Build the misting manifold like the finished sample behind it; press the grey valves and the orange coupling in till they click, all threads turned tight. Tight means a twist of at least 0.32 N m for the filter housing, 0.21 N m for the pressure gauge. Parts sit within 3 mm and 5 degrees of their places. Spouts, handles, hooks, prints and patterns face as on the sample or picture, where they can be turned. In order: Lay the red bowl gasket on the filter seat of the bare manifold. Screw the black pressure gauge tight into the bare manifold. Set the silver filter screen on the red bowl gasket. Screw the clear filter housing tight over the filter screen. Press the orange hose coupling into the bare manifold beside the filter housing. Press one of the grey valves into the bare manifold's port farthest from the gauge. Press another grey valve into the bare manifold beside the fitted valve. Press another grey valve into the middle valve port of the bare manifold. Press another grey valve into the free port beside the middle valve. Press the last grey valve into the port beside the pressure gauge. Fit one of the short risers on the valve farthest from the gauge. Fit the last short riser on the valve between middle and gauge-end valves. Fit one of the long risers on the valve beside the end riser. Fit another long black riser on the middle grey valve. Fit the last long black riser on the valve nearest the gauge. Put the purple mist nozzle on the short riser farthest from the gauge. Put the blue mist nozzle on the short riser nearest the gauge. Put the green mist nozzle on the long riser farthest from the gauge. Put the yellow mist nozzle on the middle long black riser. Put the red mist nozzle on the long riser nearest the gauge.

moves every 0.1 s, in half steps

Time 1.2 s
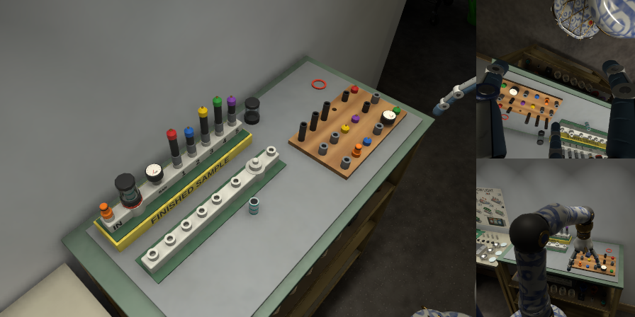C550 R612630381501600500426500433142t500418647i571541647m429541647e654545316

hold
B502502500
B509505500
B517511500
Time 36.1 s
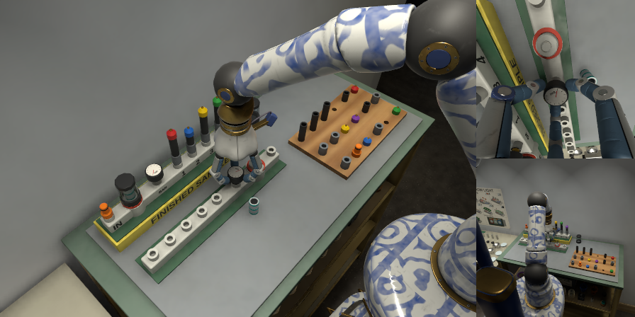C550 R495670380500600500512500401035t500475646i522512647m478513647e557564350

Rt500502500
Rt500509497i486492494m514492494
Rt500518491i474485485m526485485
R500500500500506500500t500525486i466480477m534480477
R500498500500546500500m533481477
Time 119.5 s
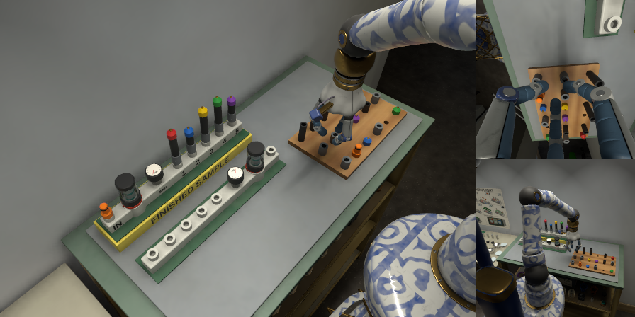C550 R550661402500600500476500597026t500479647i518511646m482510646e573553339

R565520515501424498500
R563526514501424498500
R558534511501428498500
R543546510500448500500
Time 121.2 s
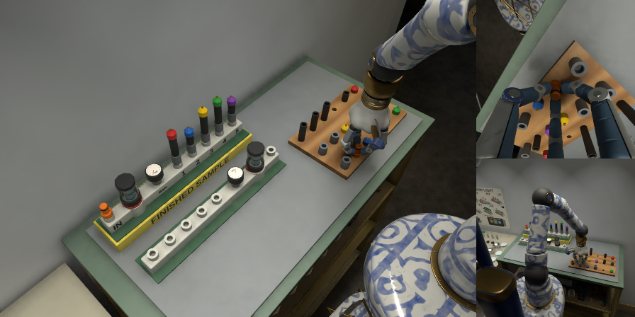C550 R568678406500600500416500554017t500485647i515509646m485509646e574555352

Rt500505500i496497500m504498500
Rt500503500i496497500m504498500
Rt500501499i499499499m501499499
Rt500507496i492495495m508495495
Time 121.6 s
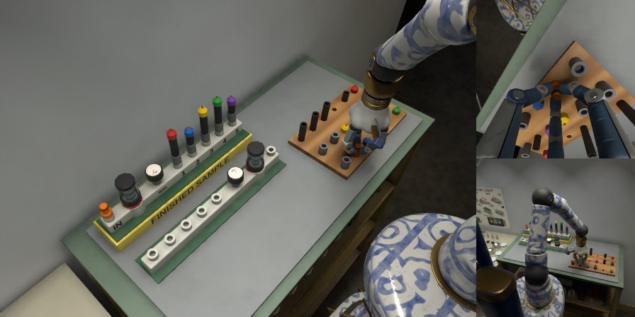C550 R568678406500600500416500554012t500488647i512507647m487508647e574555352

Rt500514492i485491490m515491490
Rt500517490i481489487m519489487
R500498500t500516491m519489488
R500484500t500515492m518489489
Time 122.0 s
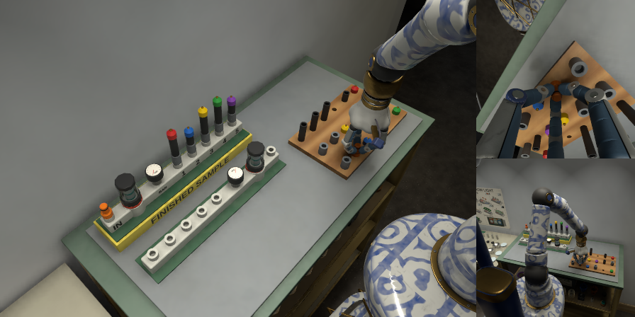C550 R568678406500600500416500554009t500489646i511507645m488507645e574555352

R497470501500498500500
R488458500500490500500
R476454498500484500500
R461462497500474500500
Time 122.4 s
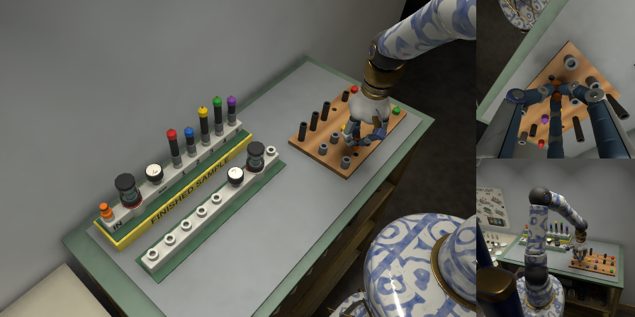C550 R566670406500600500412499548009t500489646i511507645m488507645e578552347

R447472496498466499500
R442482498500464500500
R437488497500464500500
R438490496500464500500
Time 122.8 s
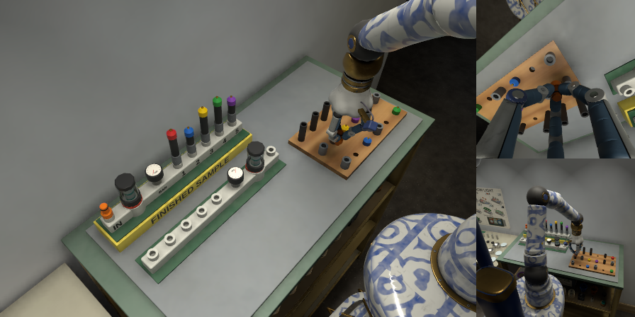C550 R555666405500600500404500527009t500489646i511507645m488507645e576552345

R437492497500464500500
R438492496500464500500
R438494496500466500500
R438494496500464500500
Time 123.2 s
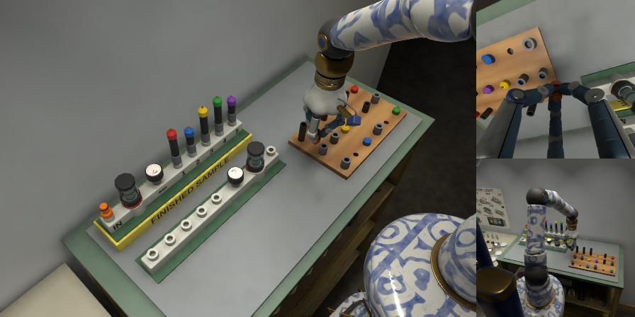C550 R542664405501600500400501500009t500489646i511507645m488507645e572555346

R437494497501464503500
R437492497501464503500
R440494497500464500500
R440498497500466500500e470518504
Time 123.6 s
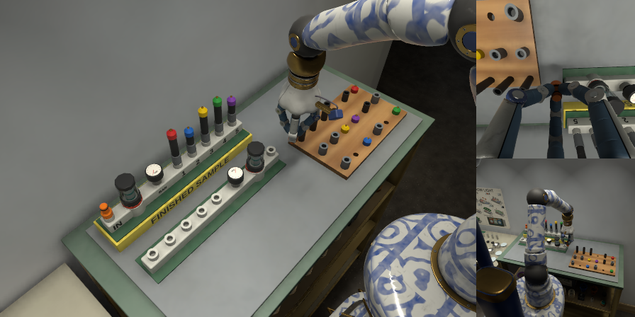C550 R526662404501600500405501469009t500489646i511507645m488507645e567557347

R440502497499468502500e470520504
R451510498499478502500i481491488
R469518499502488501500
R485514498
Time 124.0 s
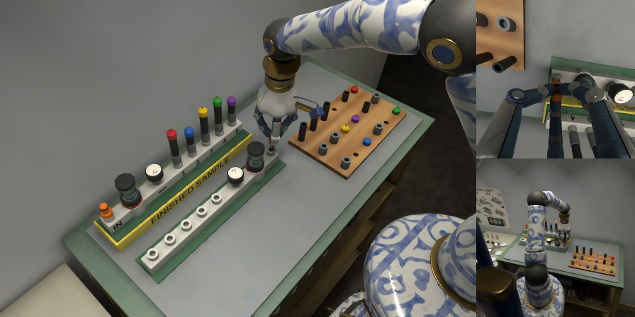C550 R516665403501600500412500453009t500490646i511507645m488507646e561562349

hold
hold
hold
R504502502497500505500t500517491i479488486m521487486
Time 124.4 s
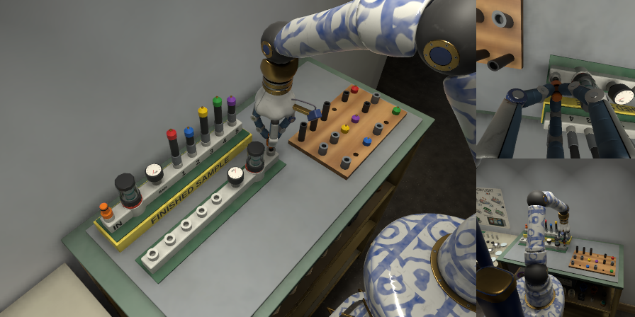C550 R515665403500600500412500453009t500490646i511507645m488507646e560562349

R507506504495500509500t500518489i477487483m523486483
R505506503t500519489i476487483m524486483
R501506498497500501500
R501508498
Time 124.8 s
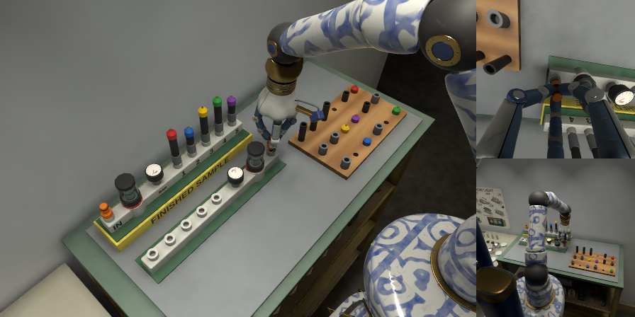C550 R516667403497600497412496453009t500490646i511507645m488507645e562562350

R502512501
R502514501
R500516500
R500524500
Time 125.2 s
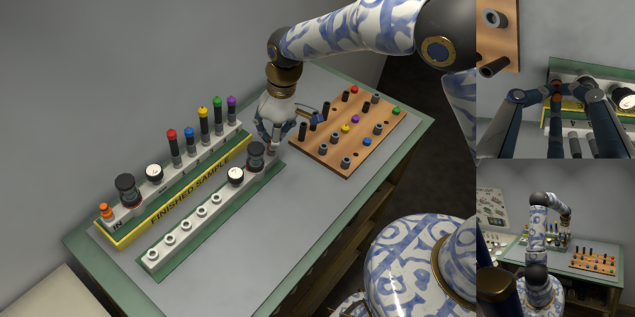C550 R516670403496600498412496453008t500490646i511507645m488507645e561562351

R500530500
R500530500
R500526500t500519488i476486483
R500528500
hold
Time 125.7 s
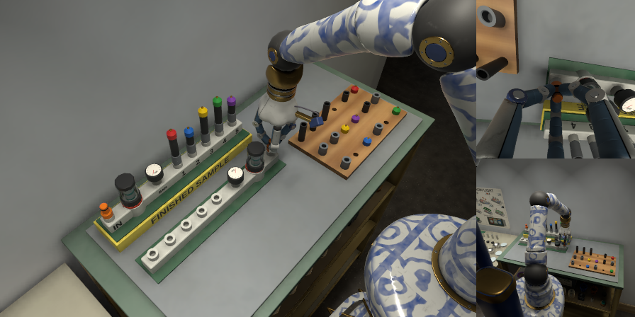C550 R516671403496600498412495453008t500491645i511507645m488507645e560563352

hold
R500514500t500509495i487492493m513492493
R500504500t500500501i499500500m501500500
R500500500t500499500i501500500m499500500
R500498500501500498500t500499500i501501500m499500500
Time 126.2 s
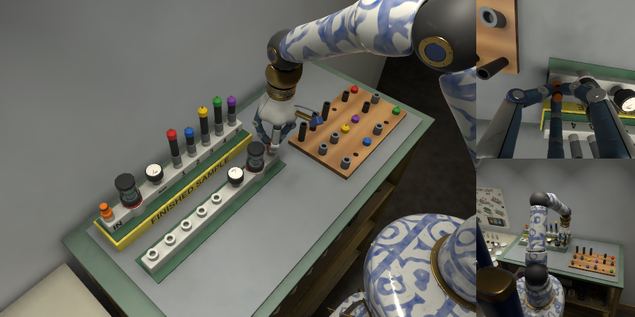C550 R516671403496600497412496453012t500489646i512508645m487508645e560563352

R500498500503500495500t500498499i501500499m499500499
R498498499506500494500t500497499i502501499m498501499
R500500500505500496500t500491500i506503500m494503500
R500500500i506503501m494503501
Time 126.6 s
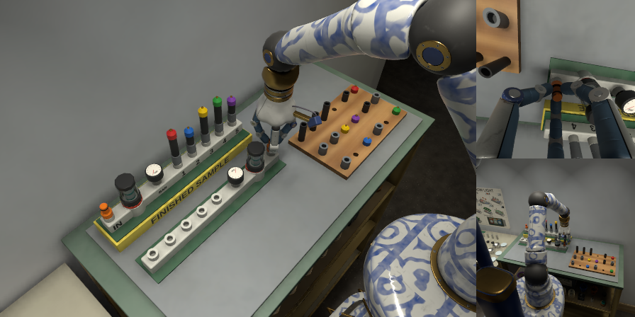C550 R516670403499600500412500453015t500487645i514509645m485509645e559563350

Ri504502502m496502502
Rt500497501i501500501m499500501
R500496500t500496501i503501501m498501501
R500480500t500496501
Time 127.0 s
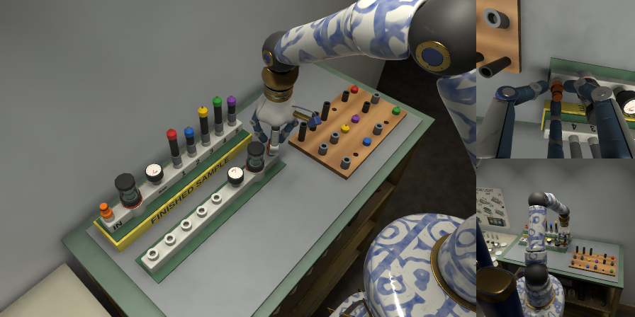C550 R516670403500600500412500453028t500478646i519511646m481511646e559563350

R505462498
R532454495500504500500
R560458490500506500500
R585480487500510500500
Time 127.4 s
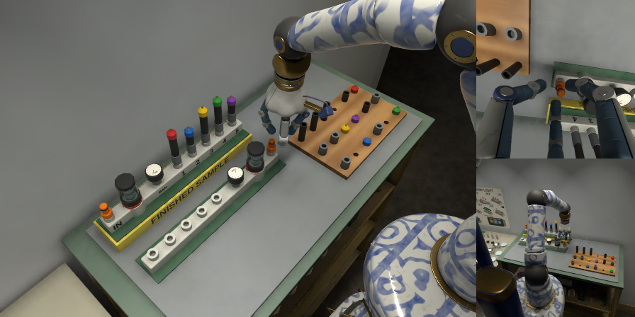C550 R521663403500600501411500455033t500476647i521512647m479512647e567557347

R596504487498512499500
R602518485498512499500
R602524485498510499500
R600530484499512497500e533484491
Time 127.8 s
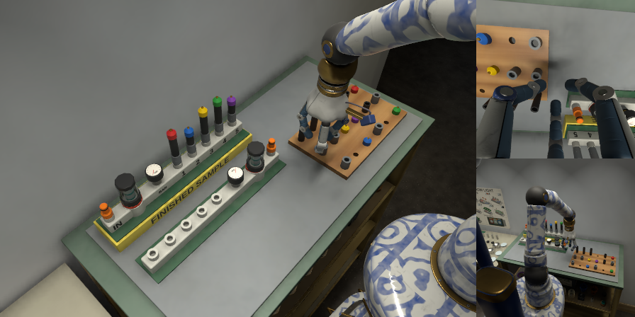C550 R544664399499600500407499463033t500476647i521512647m479512647e578552344

R592538487501512498500e521490495
R565548490501508498500
R540554494
R517546498499502497500
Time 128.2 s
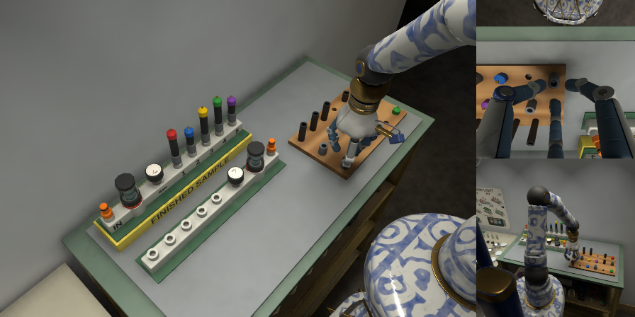C550 R559674397500600500405500469033t500476647i521512647m479512647e580551346

R504534500
R502518501
R500506500
hold
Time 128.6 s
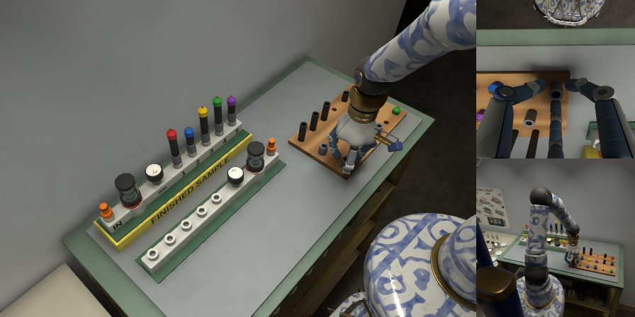C550 R560679397500600500405500470033t500476647i521512647m479512647e577553349

hold
Rt500503500i497499500m502498500
Rt500505500i496497500m504497500
Rt500505500i496497500
Rt500505500i495497500m505498500
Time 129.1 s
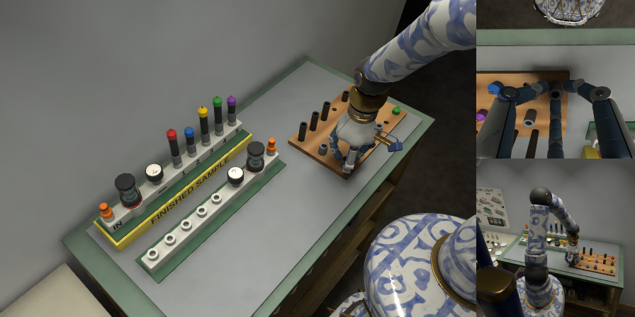C550 R560679397500600500405500470024t500480647i518510647m482510647e577553349

Rt500505500i495498500m505498500
Rt500505500i495498500m505498500
Rt500505500i495497500m505497500
Rt500505497i492495496m507495496
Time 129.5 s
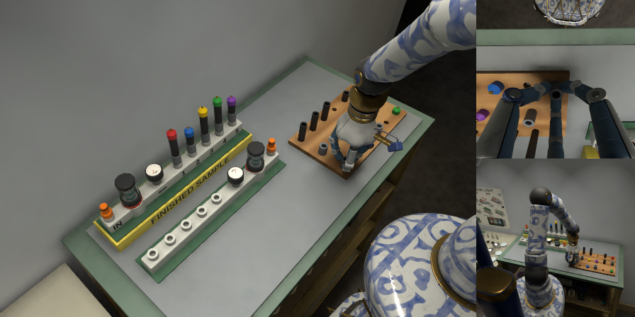C550 R560679397500600500405500470018t500484648i515509648m485509648e577553349

Rt500511494i485491491m515491491
Rt500516490i479488485m521488485
R500498500t500516491i480489487m519489487
R500484500
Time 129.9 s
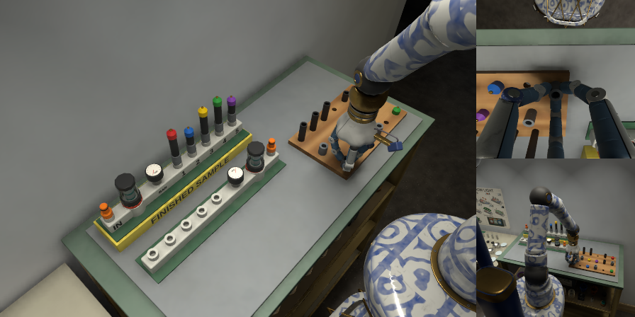C550 R560679397501600500405500470015t500485646i514508646m487508646e577553348

R498470499t500515492
R485456490
R465450481
R439460466
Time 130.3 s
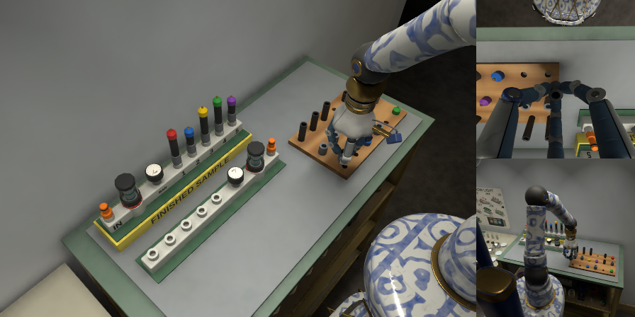C550 R555669394500600500405501470015t500485646i514508646m487508646e581550343

R420474454499500502500
R410486448
R408492447
R408494447
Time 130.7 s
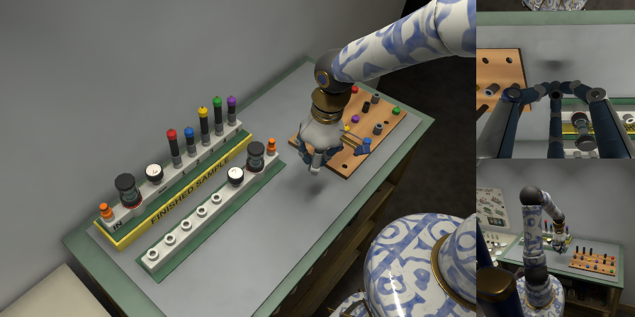C550 R538666384500600500405500470015t500485646i514508646m487508646e578550338

R406494446
R408496447e459514480
R408496447e455518478
R406494446
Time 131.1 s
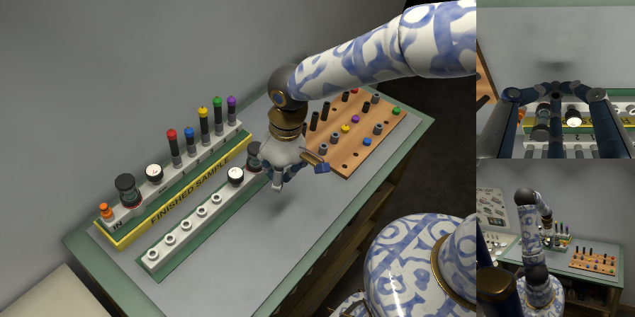C550 R518665372501600500405501470015t500485646i514508646m487508646e569553334

R408494447
R410494448
R410494448
R408496447
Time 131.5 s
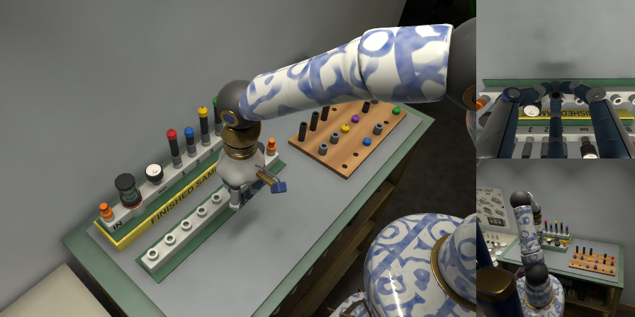C550 R495664359501600501405501470015t500485646i514508646m487508646e559559330

R408496447
R408494447
R410494448e448544478
R408494447e445552479
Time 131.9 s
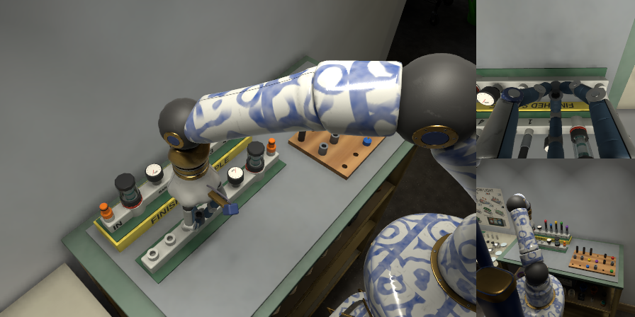C550 R478663349501600500405501470015t500485646i514508646m487508646e548567326

R410496448e447556484
R415500451e447560489
R420506454e449566493
R441514465e462554495
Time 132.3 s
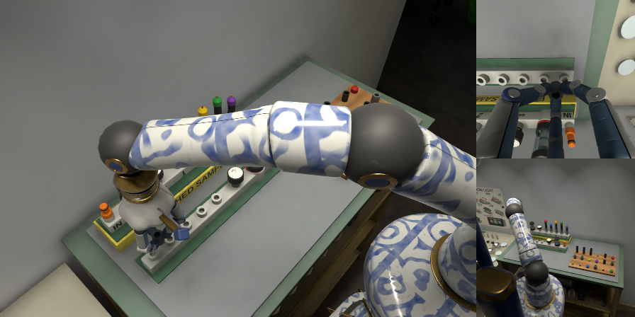C550 R457664337501600501405501470015t500485646i514508646m487508646e536581323

R467520482e474536497
R485514494
hold
hold
